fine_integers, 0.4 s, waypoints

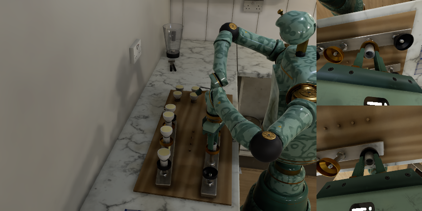R 376 39 1011, 0 0 -100, 6 -100 0, 28. L 375 268 1042, -1 0 -100, 37 93 0, 28. Base. Camera 373 1304 1821, 18 -84 -51, -98 -20 -1
37603,3863,101150,-31358,-985,10,2838,37532,26787,104164,-5967,-30789,27,2809,0,0,0

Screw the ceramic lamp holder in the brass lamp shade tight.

37613,3970,101409,-30739,6308,52,4037,37524,26910,104315,-12864,-28647,-70,4008,4,16,0
